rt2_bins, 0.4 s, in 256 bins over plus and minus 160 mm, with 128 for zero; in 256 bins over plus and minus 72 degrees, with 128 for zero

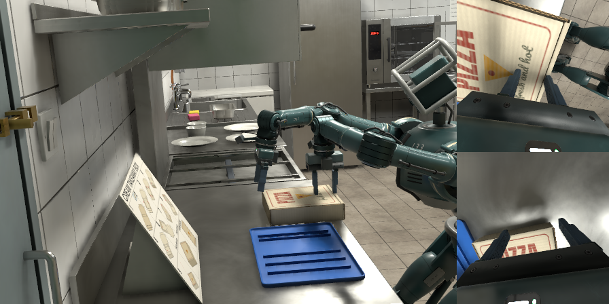R 605 -40 88, 21 0 -98, 0 -100 0, 100. L 402 17 64, 0 -1 -100, -100 0 0, 49. Base. Camera 764 1691 575, -4 -98 -21, -100 5 -7

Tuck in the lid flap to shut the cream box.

0 90 86 161 128 128 128 23 136 134 159 128 128 132 88 128 128 128
